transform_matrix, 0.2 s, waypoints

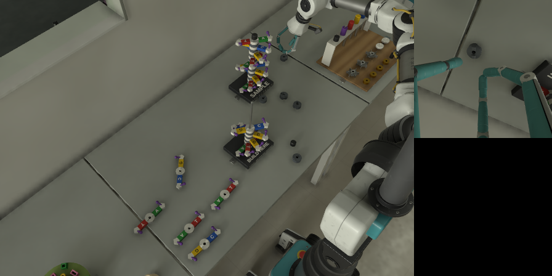R 671 -557 849, 30 0 -96, 2 100 1, 27, tips 0 -46 200, 6 3 200, -6 3 200. Base. Camera 35 449 1936, 42 -35 -84, -70 -71 -6
matrix: -0.955 0.021 0.295 0.671 0.022 1.000 -0.001 -0.557 -0.295 0.006 -0.955 0.849; gripper: 0.027; thumb: 0.000 -0.046 0.200; index: 0.006 0.003 0.200; middle: -0.006 0.003 0.200
base: 0.000 0.000 0.000

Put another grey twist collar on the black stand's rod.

matrix: -0.936 0.192 0.294 0.683 0.183 0.981 -0.058 -0.567 -0.300 -0.001 -0.954 0.818; index: 0.006 0.003 0.199; middle: -0.006 0.003 0.199
